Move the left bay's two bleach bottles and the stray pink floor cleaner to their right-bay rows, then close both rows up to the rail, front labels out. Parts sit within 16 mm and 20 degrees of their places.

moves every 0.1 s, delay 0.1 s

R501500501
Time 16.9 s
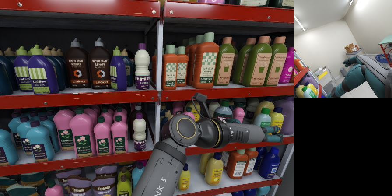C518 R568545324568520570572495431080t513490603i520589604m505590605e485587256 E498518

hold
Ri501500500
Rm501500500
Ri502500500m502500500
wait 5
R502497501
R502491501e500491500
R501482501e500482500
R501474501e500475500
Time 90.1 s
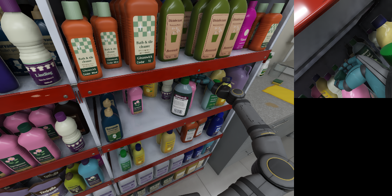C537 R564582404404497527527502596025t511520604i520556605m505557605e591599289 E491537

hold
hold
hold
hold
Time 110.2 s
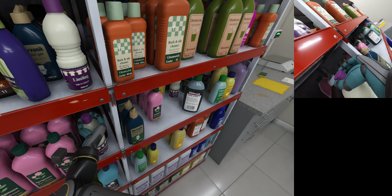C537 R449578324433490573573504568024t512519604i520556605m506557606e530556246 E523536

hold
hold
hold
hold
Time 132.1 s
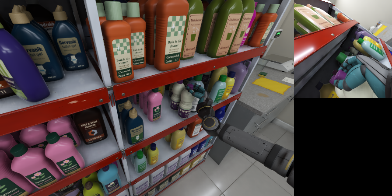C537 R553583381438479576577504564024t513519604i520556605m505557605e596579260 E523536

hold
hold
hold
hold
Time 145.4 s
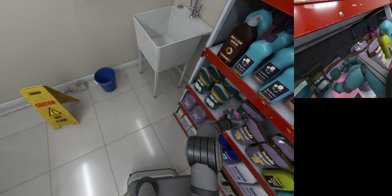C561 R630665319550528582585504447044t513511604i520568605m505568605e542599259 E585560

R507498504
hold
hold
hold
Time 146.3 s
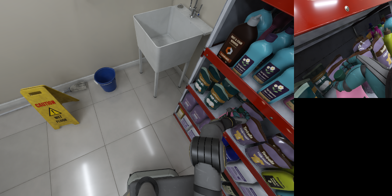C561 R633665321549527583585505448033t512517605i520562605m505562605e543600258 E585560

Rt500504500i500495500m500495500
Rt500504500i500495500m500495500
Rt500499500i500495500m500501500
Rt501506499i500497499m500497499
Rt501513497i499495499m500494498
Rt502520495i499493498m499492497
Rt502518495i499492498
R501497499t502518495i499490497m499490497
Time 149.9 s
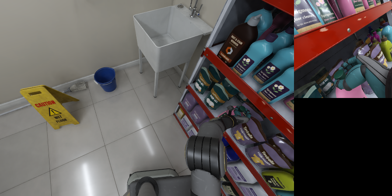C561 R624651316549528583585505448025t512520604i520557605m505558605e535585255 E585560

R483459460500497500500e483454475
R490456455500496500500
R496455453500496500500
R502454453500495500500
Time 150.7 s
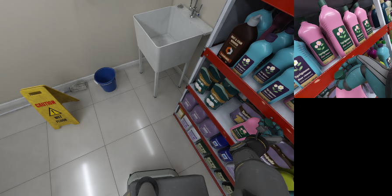C561 R621619285539528588591505458025t512520604i520557605m505558605e535551222 E585560

R512453455500494500500
R513453455500494500500
R513453456500494500500
R513453457501494500500
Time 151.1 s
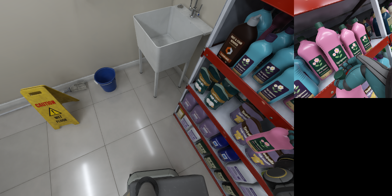C561 R626602269532528590594505465024t512520604i520557605m505558605e540545190 E585560

R512453458501494500500
R511456460501495499500
R511459464500495499500
R510465468500496500500
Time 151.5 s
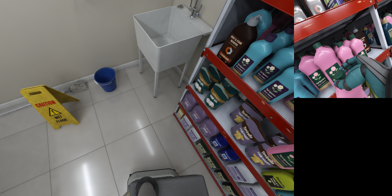C561 R630586255526528592596505472024t512520604i520557605m505558605e536550169 E585560

R509468472500497500500
R507473476501497500500
R506476479501497500500
R506481483
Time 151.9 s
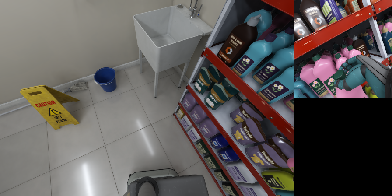C561 R632576245522527594597505476024t512520604i520557605m505558605e533553162 E585560

R505485486500498500500
R503489491
R502493494
hold
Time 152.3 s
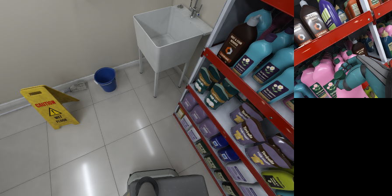C561 R633572242520528594597505477024t512520604i520557605m505558605e533554160 E585560

hold
hold
hold
hold
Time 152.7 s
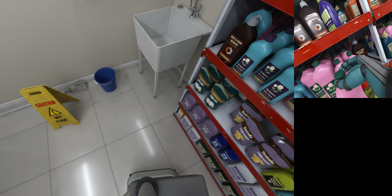C561 R634572241520527594597505477024t512520604i520557605m505558605e533554160 E585560

hold
R500499500
hold
hold
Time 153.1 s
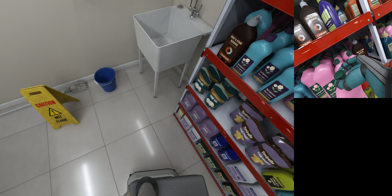C561 R634572242520527594597505477024t512520604i520557605m505558605e533554160 E585560

hold
hold
B501498500
B504492499
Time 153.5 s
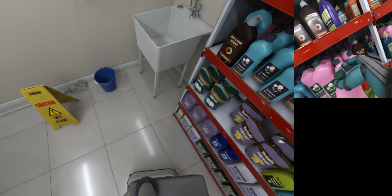C561 R634572242520528594597505477024t512520604i520557605m505558605e533554160 E585560

B508484497
B513475495
B517466493
B520459492
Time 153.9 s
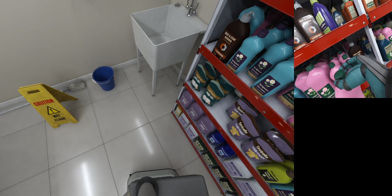C561 R634572241521528594597505477024t513520604i520557605m505558605e533554160 E585560

B524453491
B527448489
B528443488
B529440488
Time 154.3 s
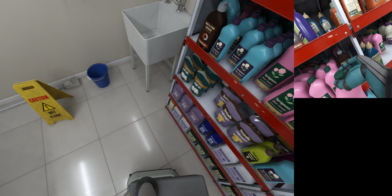C561 R634572242520528594597505477024t512520604i520557605m505558605e532554160 E585560

B530439488
B531439488
B530440488
B529442489
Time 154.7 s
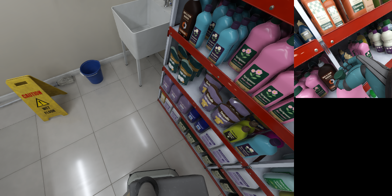C561 R634572242520527594597505477024t512520604i520557605m505558605e532554160 E585560

B527446490
B525451490
B521457491
B518464493
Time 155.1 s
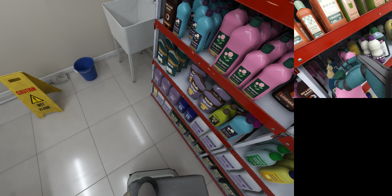C561 R633572242520527594597505477024t512520604i520557605m505558605e532554161 E585560

B514472495
B510480496
B506489497
hold
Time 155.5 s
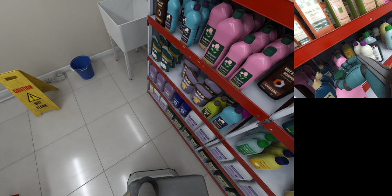C561 R633572242520527594597505477024t512520604i520557605m505558605e532554161 E585560

hold
hold
hold
hold
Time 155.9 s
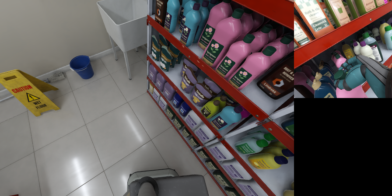C561 R634572242520527594597505477024t512520604i520557605m505558605e533554160 E585560

hold
hold
hold
hold
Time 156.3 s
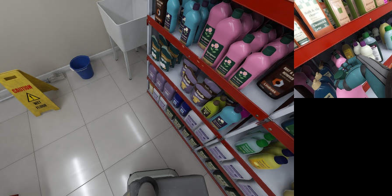C561 R634572242520527594597505477024t512520604i520557605m505558605e533554160 E585560

hold
hold
hold
hold
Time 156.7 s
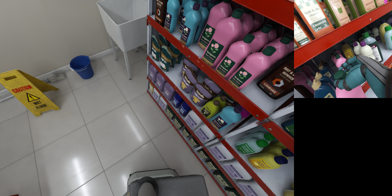C561 R634572242520527594597505477024t512520604i520557605m505558605e533554160 E585560

Rt505519495i498490498m501491497
E493497
E474490
E446479
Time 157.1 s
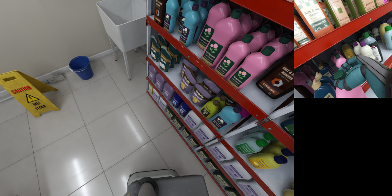C560 R633572246517527595598505481025t513520605i520557606m506558605e535555161 E583559

E415467
E386456
E363447
E347440
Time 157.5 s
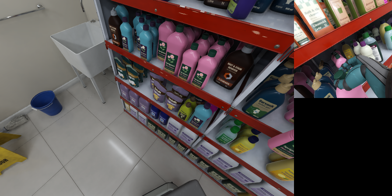C550 R615575299476527593597505524025t513520605i520557606m506558605e561558181 E558550

E339437
E339437
E347440
E364447
